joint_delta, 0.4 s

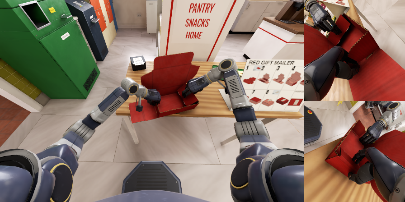R joints 43 60 -48 67 84 -101 -97, 534 -240 861, 25 9 -96, -29 96 1, 38, tips 16 26 124, 23 80 126, 6 77 124, -10 41 62, -21 39 57. L joints 25 48 -64 91 58 -71 -36, 492 -13 818, 21 0 -98, -16 99 -4, 0, tips 14 -39 123, 20 -53 124, 4 -52 125, -13 -51 121, -28 -51 109. Torso joints 490. Base. Head 0 52. Camera 103 2 1344, 62 0 -79, 0 -100 0

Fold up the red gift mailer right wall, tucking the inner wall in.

R499501496513486500516485t499501500i500491499m500494500r500500499l500500500 L499494492489495501494500t502487496i500505498m500504498r500501500l500500500 T499 B500500500 E499499
